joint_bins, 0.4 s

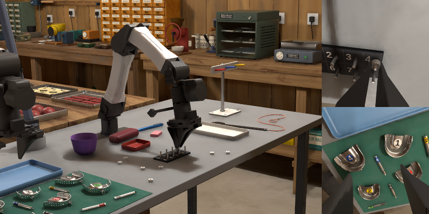R joints 0 22 78 77 89 0, 399 -295 119, 5 2 -100, -2 100 2, 75. L joints -3 20 102 47 89 -1, 413 315 24, 19 0 -98, -2 100 -1, 13. Camera 1638 -897 549, -71 66 -22, 68 73 -2

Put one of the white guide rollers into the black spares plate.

128 128 128 128 128 128 255 128 128 133 121 128 128 11
